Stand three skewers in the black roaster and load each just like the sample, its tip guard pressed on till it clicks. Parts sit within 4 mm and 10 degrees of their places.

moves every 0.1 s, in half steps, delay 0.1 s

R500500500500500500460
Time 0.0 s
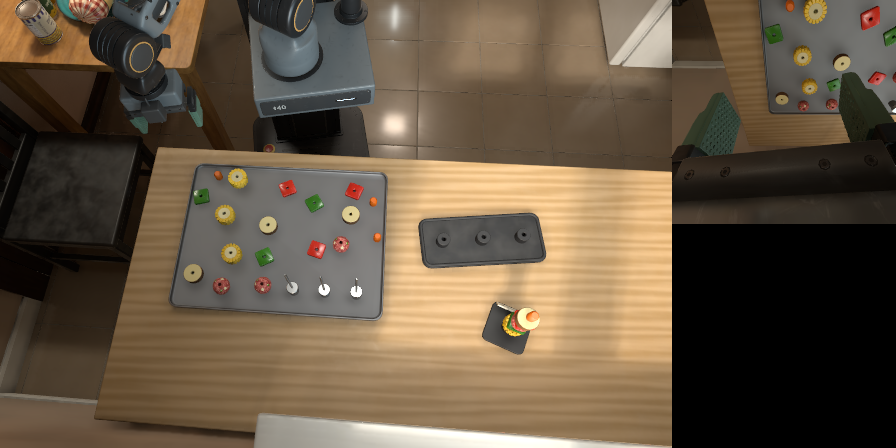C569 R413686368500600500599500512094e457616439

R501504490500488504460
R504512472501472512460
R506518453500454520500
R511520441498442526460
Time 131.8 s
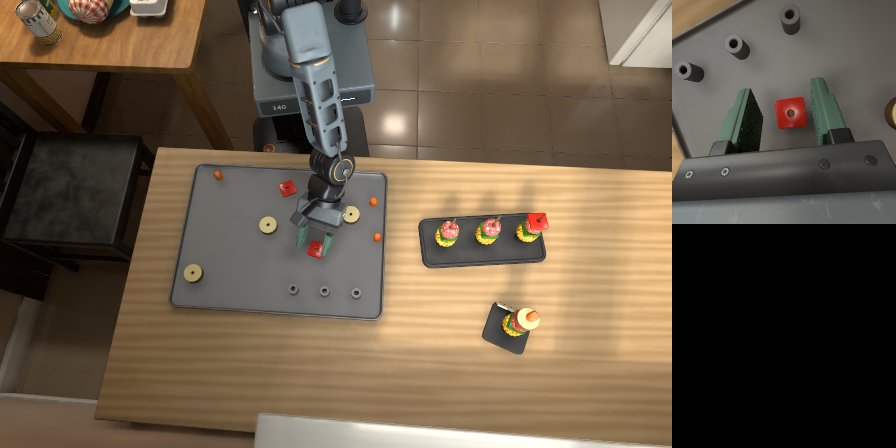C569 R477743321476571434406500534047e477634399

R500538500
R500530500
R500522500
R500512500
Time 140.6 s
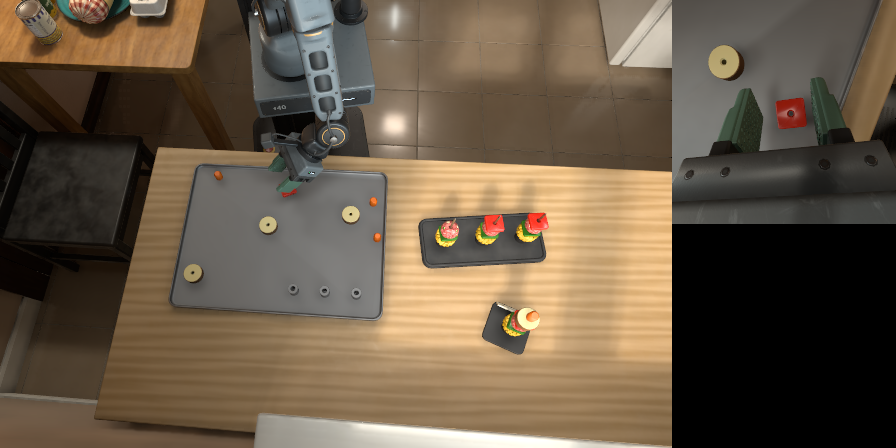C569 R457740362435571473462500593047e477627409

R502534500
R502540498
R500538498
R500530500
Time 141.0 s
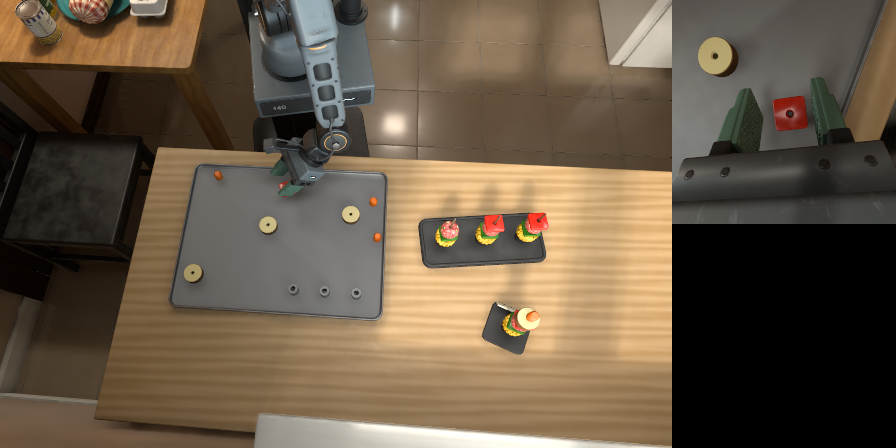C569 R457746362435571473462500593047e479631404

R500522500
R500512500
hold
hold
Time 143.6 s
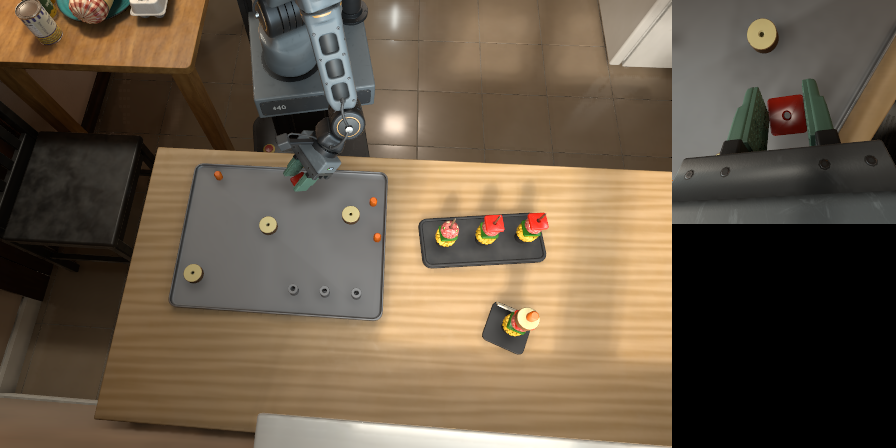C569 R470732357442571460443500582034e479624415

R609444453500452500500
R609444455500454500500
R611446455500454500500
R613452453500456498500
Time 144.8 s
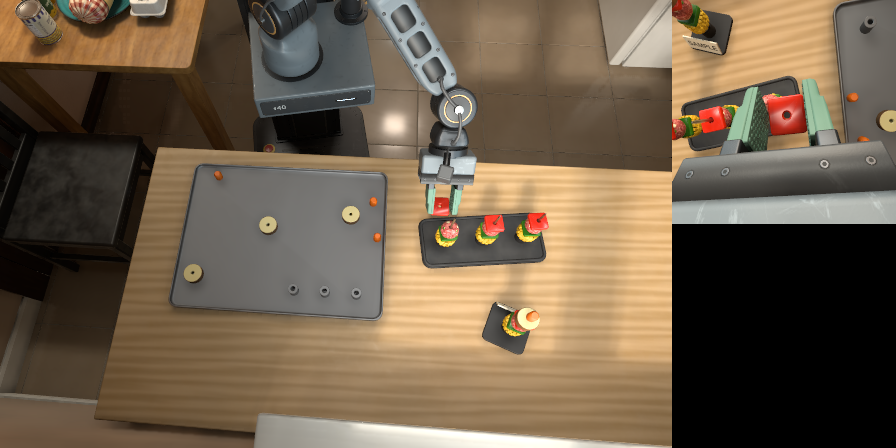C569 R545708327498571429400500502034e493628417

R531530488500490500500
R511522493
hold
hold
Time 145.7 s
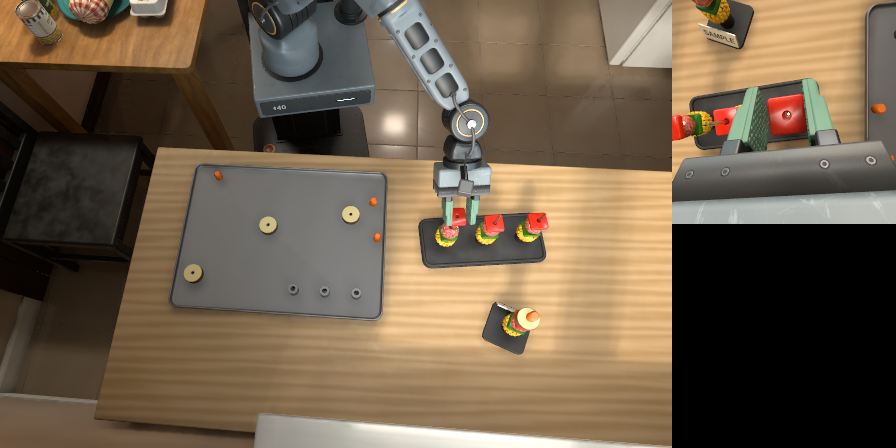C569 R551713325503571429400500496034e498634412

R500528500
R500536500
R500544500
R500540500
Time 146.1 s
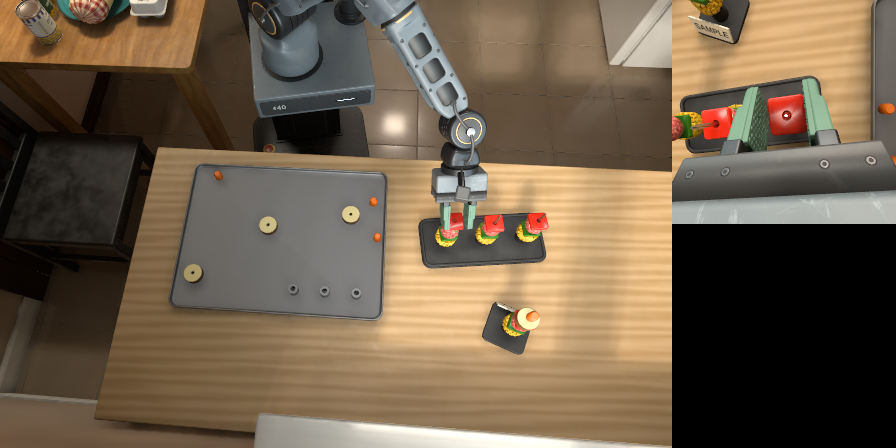C569 R551720325503571430400500496034e500636410

R498528500500498500513
R498514500
hold
hold
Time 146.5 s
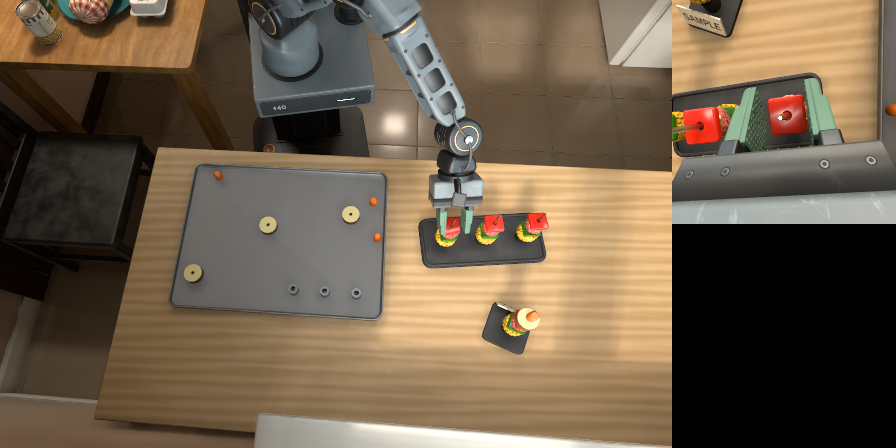C569 R551726325504571430400500495042e502638408

hold
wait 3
R500470500500500500506
R498438502
R481414508
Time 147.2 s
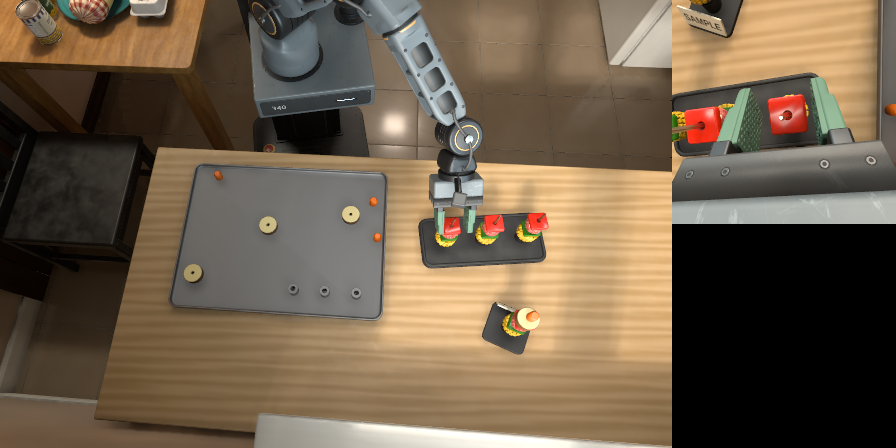C569 R551723324503571430400500495047e501637409

R459412513500502500500
R427456522500504500500
R402514530500504500500
R396554532500506500500
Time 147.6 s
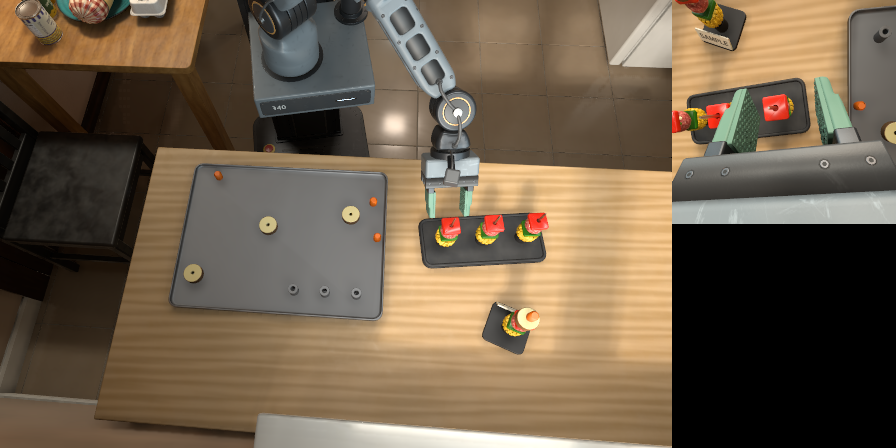C569 R542708328503571429400500496053e492628417

R400570532500506500500
R404578530500506500500
R406580529500508500500
R408578529500510500500
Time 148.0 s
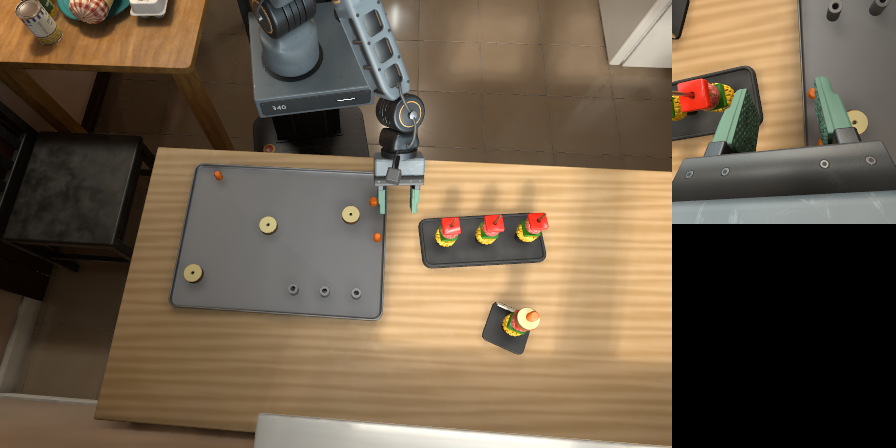C569 R520722335500571429400500500053e485625418

R414574529500510500500
R434560523500508500500
R455540516
R477520508500502500500
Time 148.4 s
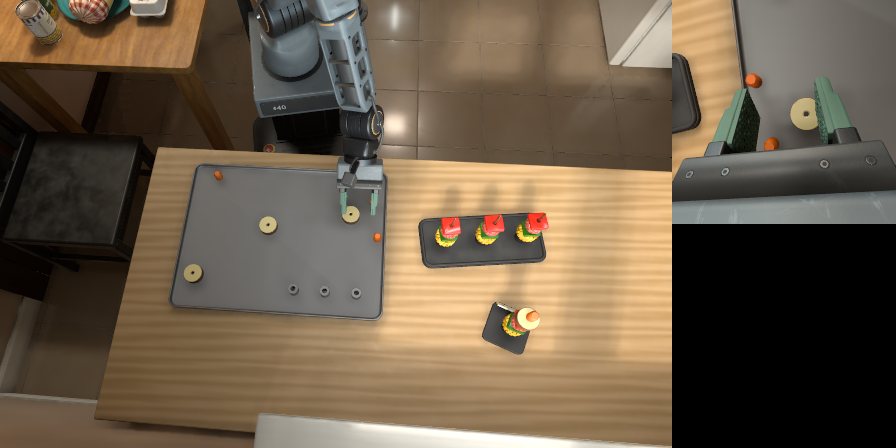C569 R501738341495571430400500507053e483627412

R492506503500502500500
hold
hold
R498516498
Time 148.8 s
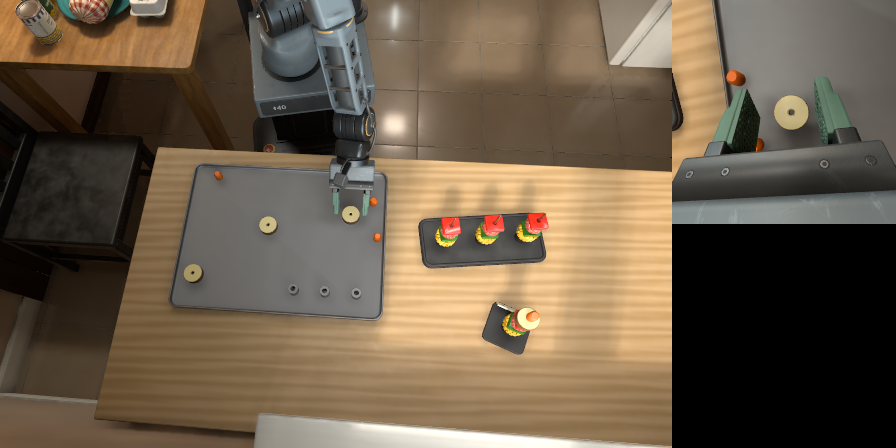C569 R498740342495571430400500508053e483628410

R498534498
R500540498
R500536500
R500528500
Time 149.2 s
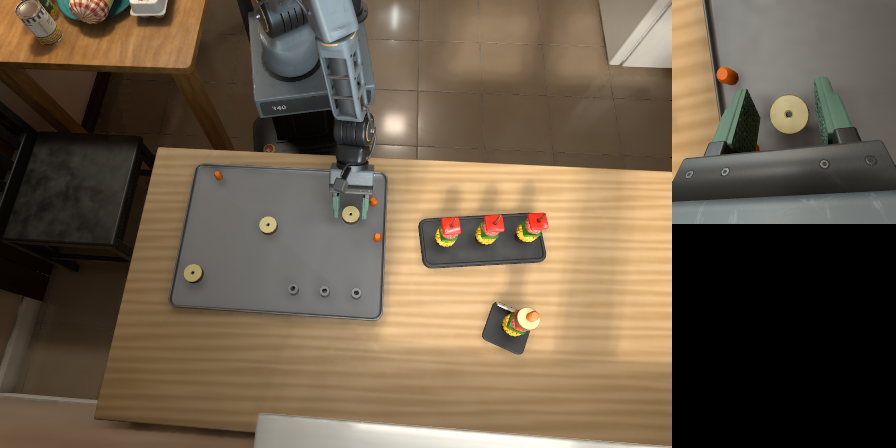C569 R498746342494571430400500508053e486632406

R500522500
hold
hold
hold
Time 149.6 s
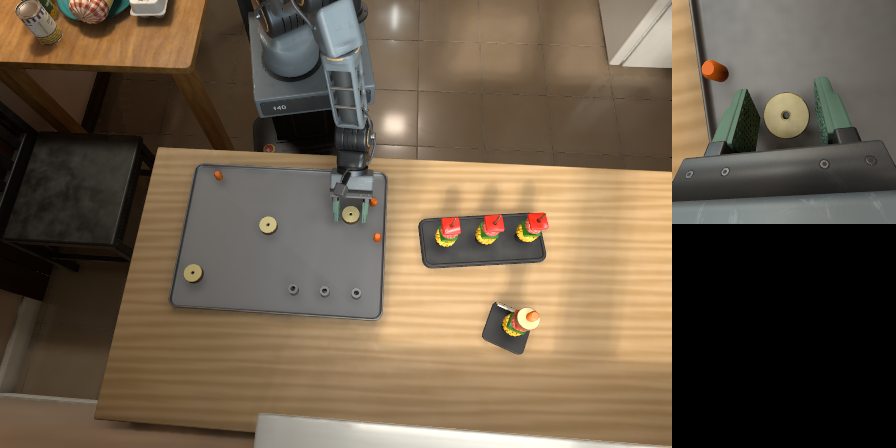C569 R498751342494571430400500508053e488635402

R500502500500500500480
hold
R500500500
hold
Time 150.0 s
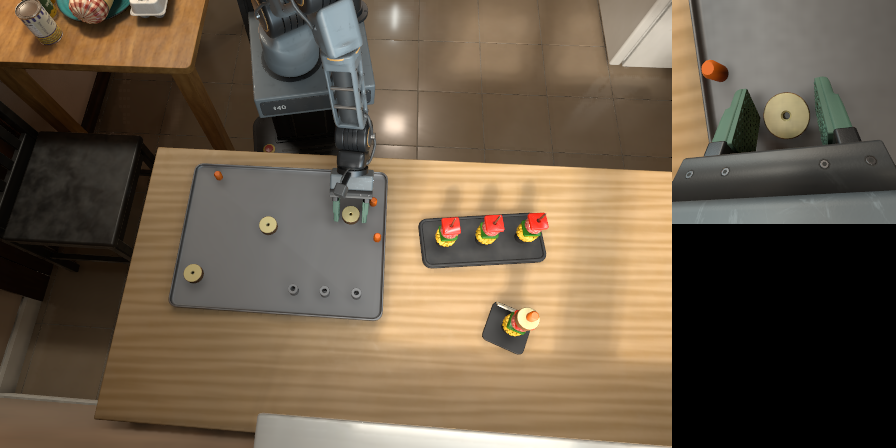C569 R498751342494571429400500508053e488635402

hold
hold
hold
hold
R500500500500500500494
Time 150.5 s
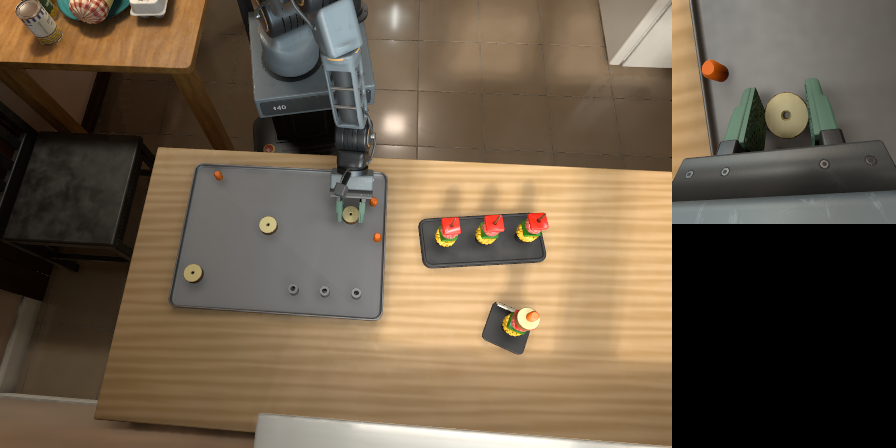C569 R498751342494571430400500508038e488635402

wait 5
R500472500
R506444500
R524430498500498500500
R550432492500494502500
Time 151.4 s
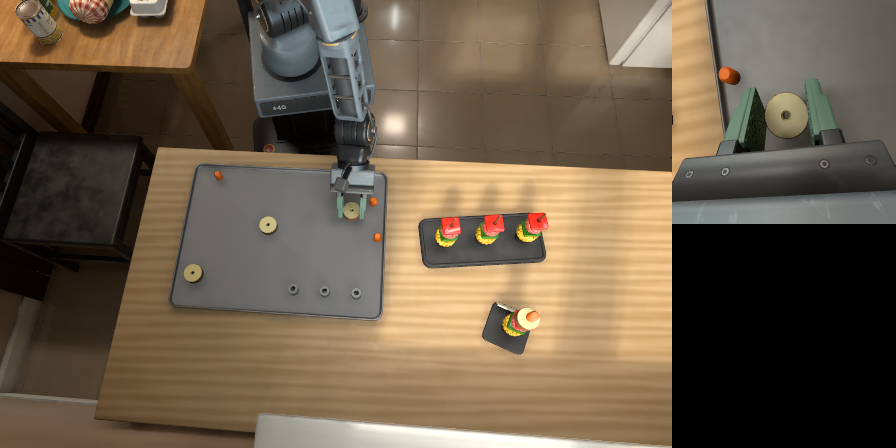C569 R499743342495571429400500508038e485631406

R581436486500492500500
R603438484500490500500
R611440483500490500500
R611442483500490500500
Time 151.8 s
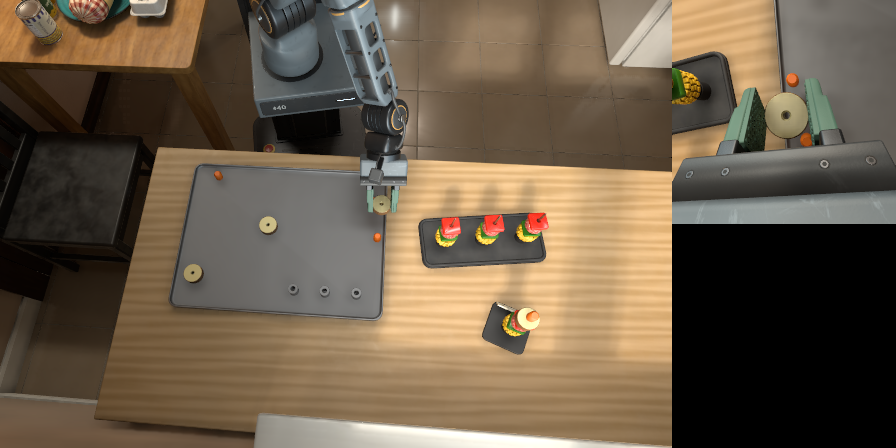C569 R518729339499570429400500501038e486626416

R613444483500492500500
R615448483502494500500
R615450483502496500500
R617454483500496500500
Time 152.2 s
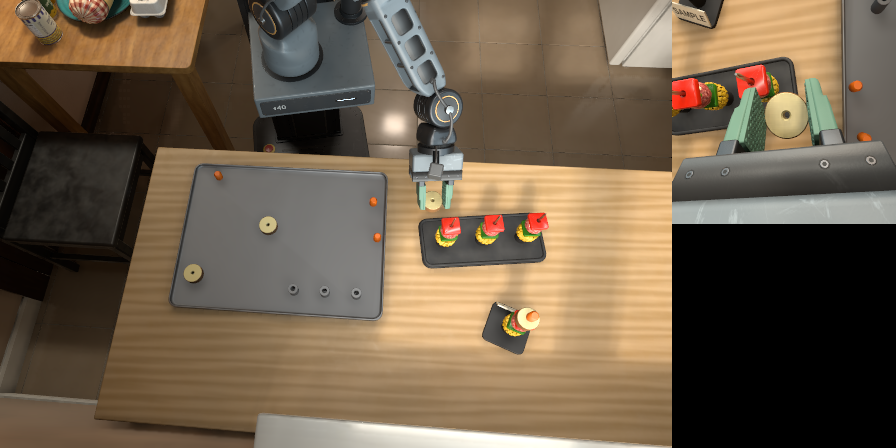C569 R544716335502571429400500496038e493628417

R619462481
R621468481500498498500
R623476480500498498500
R621486481
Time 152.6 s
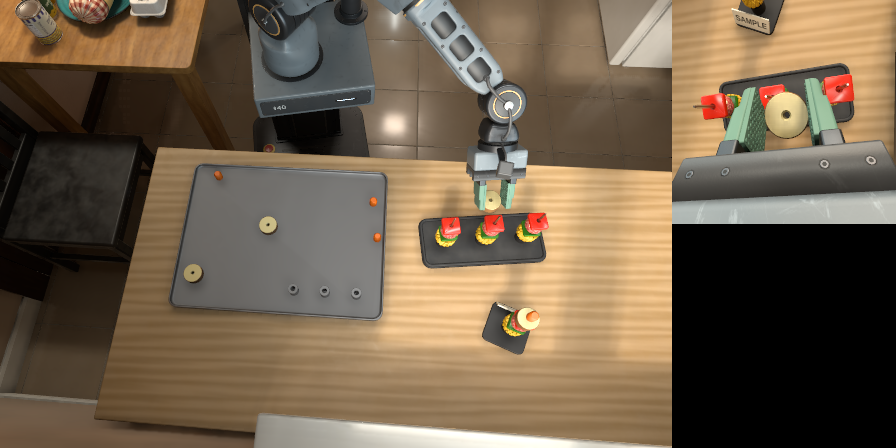C569 R570708330504571430400500495038e505637414

R611498481
R595506483
R563518489
R532528494
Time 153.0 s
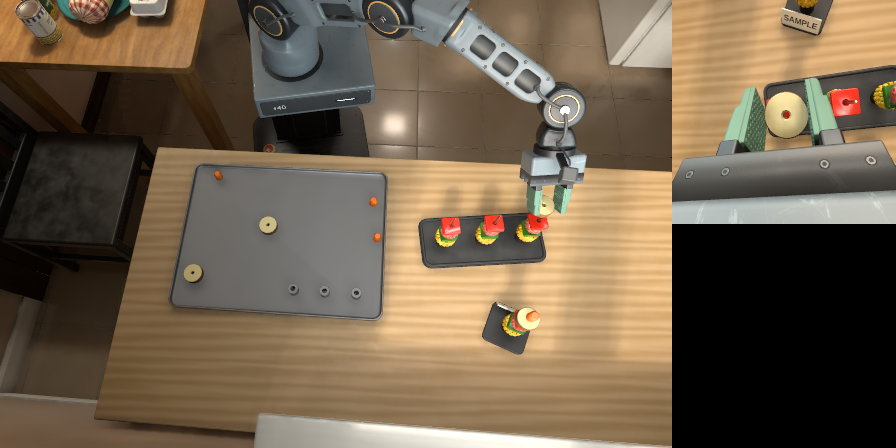C569 R593708327504571430400500494038e520657409

R512520495
R504508498500502500500
hold
hold
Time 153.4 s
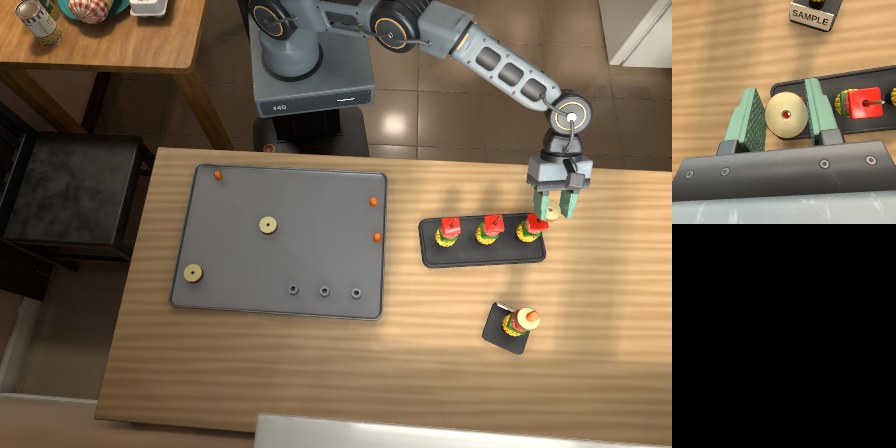C569 R596712326503571430400500495038e524665408

hold
hold
R498506500
R498512500
R500516498
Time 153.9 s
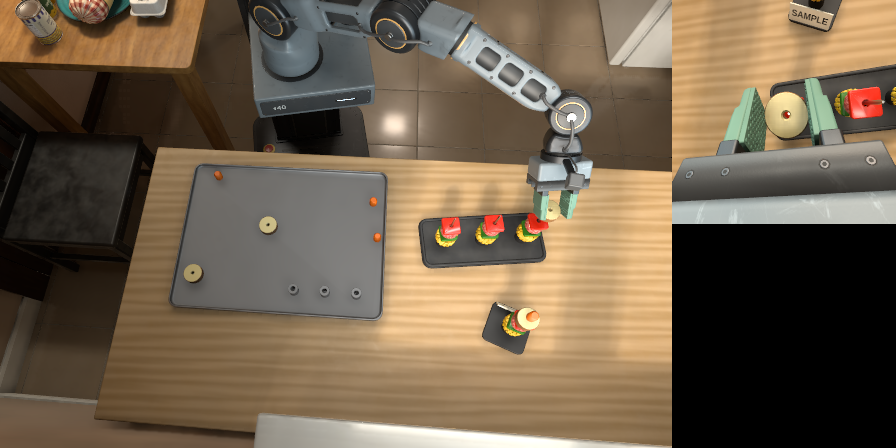C569 R596713326503571430400500495038e524665408

R500522498
R500530500
R500534500
R500530500
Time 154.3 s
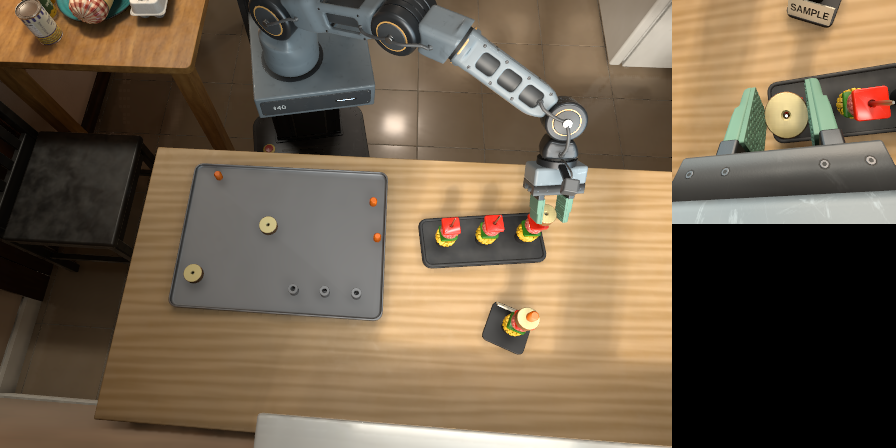C569 R596718326503571430400500495038e525667408

R500524500500500500514
R500512500
R500504500
hold
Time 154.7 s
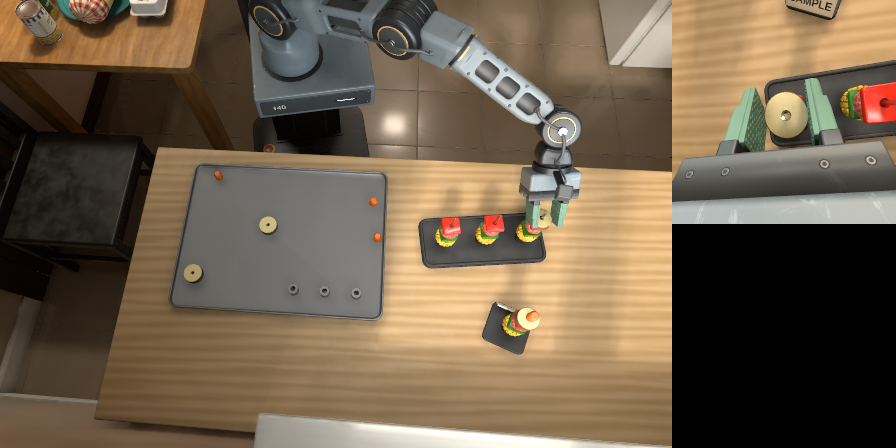C569 R596723326503571430400500495038e525669407

hold
hold
hold
hold
R500470500
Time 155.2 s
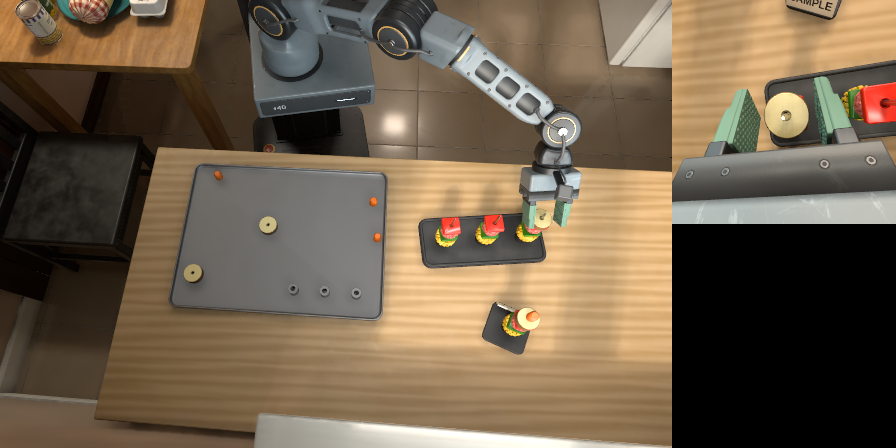C569 R596723326503571430400500495052e525669407

R494440502
R470422504
R442424502500502500500
R410450503
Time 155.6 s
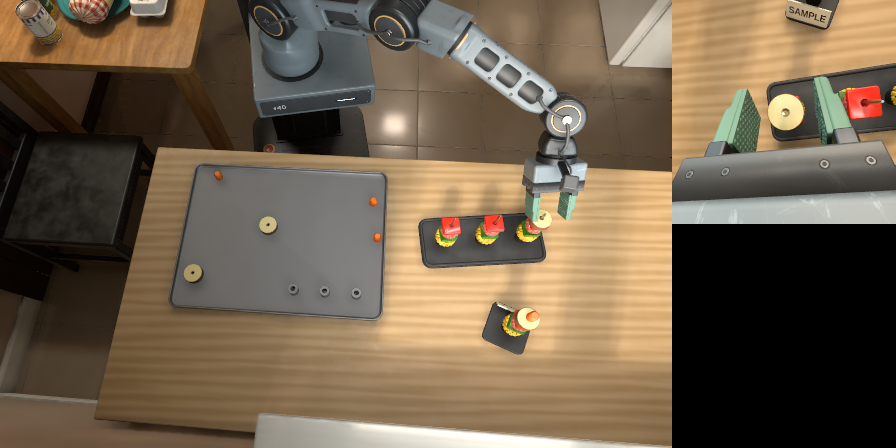C569 R593712327503571429400500495052e522661409

R386486507500504500500
R374508508500506500500
R374514508500508500500
R376518508500510502500
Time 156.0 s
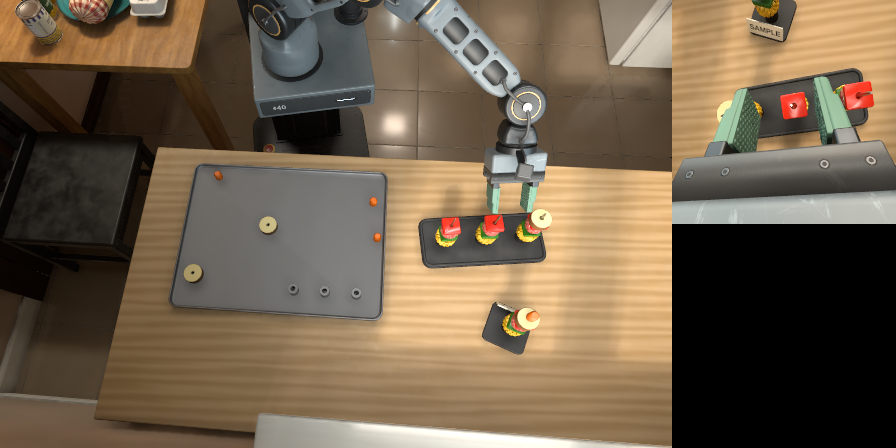C569 R570707328502570429400500498052e507640413

R376522508500510502500
R376528506500510500500
R376532506500512500500
R378534507500512500500
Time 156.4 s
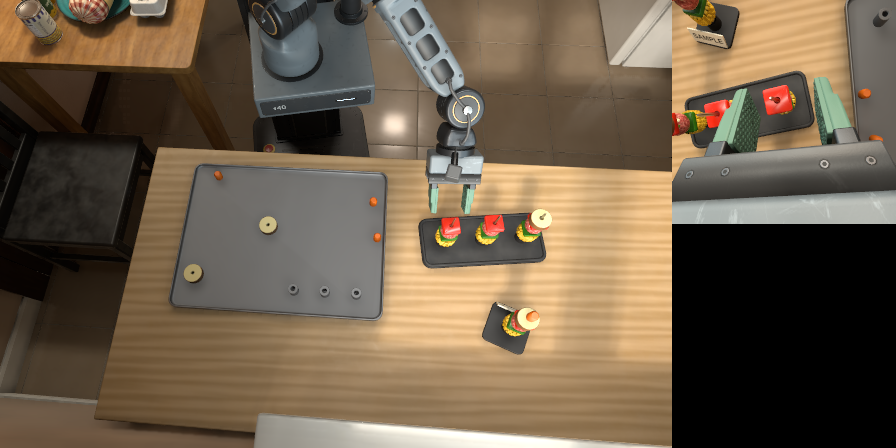C569 R543711330497570429400500504052e494629416

R380536507500514502500
R380538507502516502500
R380538507500516500500
R378538507500516500500
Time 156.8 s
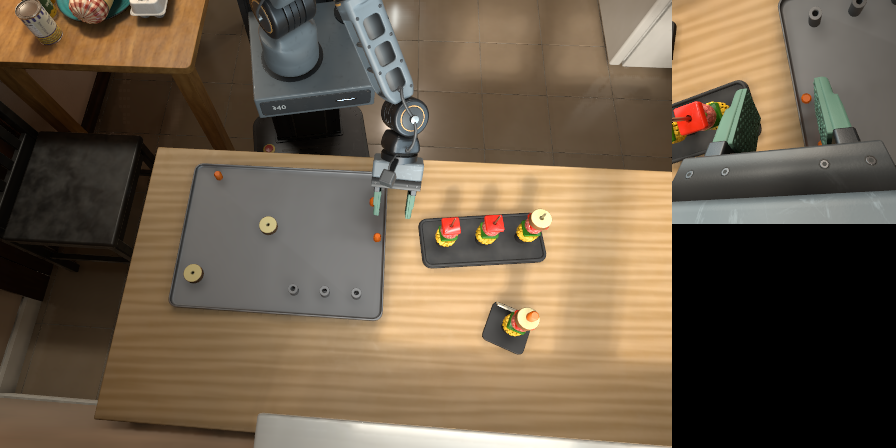C569 R516719332490571430401500515052e485625417

R380536507500518500500
R380536507500520502500
R380538507500520502500
R378538507500522500500
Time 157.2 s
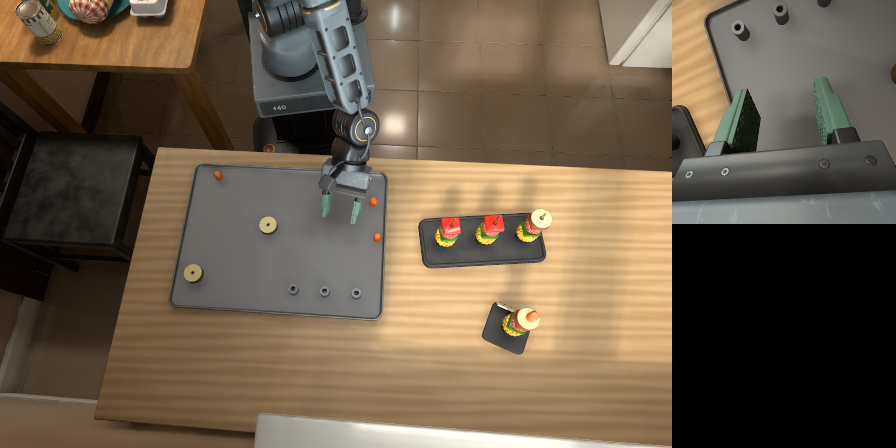C569 R489727334481571432404500527052e478624415

R380536507500522500500
R382536507500522502500
R388534507500520502500
R412526505498516500500
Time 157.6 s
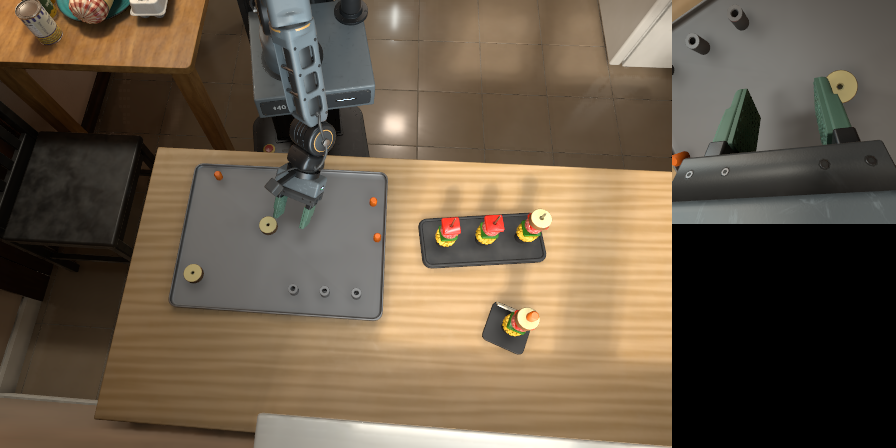C569 R462736336470571436410500543052e470626409

R440518505498512500500
R470508502500508502500
hold
hold
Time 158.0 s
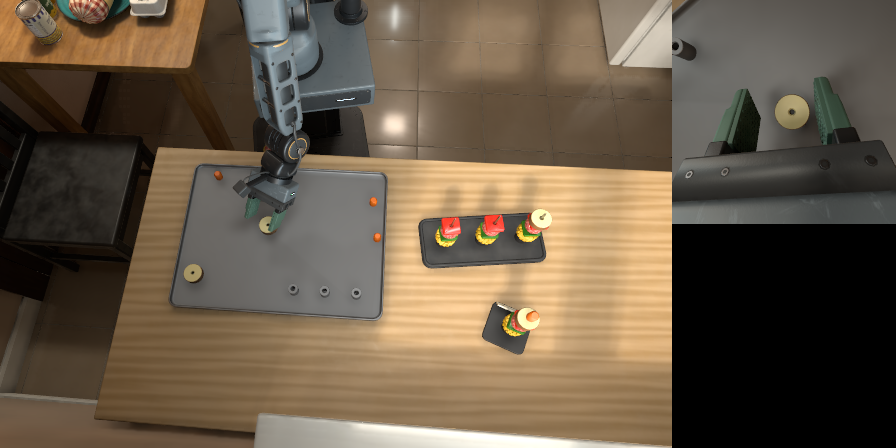C569 R448740337464571439414500551052e465628405

hold
R500518498
R500534500
R500538500
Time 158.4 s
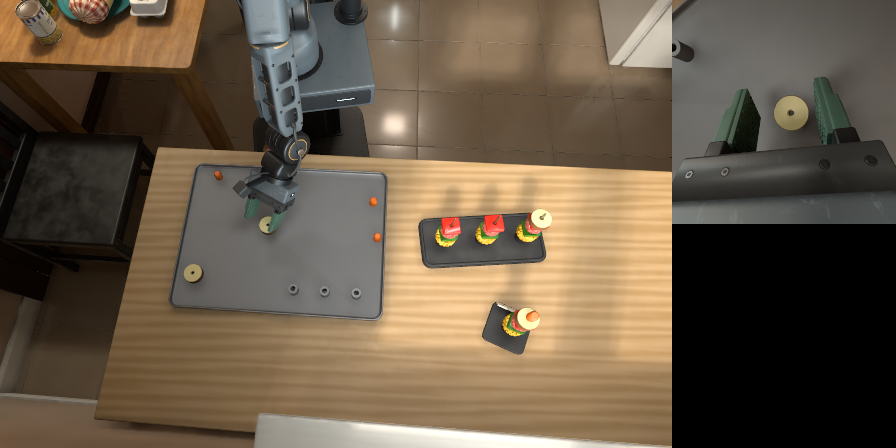C569 R448741337464571439414500551052e465629403

R500536500
R500530500
R500522500
R500512500
